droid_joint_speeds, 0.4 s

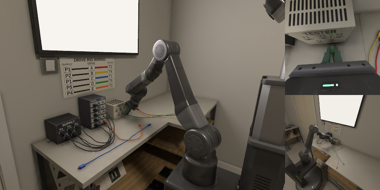R joints 14 39 84 18 26 -29, 651 -177 37, 55 1 -84, 1 -100 0, 13. Torso joints 330. Base. Camera -85 652 459, 56 -79 -25, -81 -59 2

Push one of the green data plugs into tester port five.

[-0.01, 0.03, -0.04, -0.02, -0.01, 0.04, 1.00, 0.000, 0.000, 0.000, 0.000]
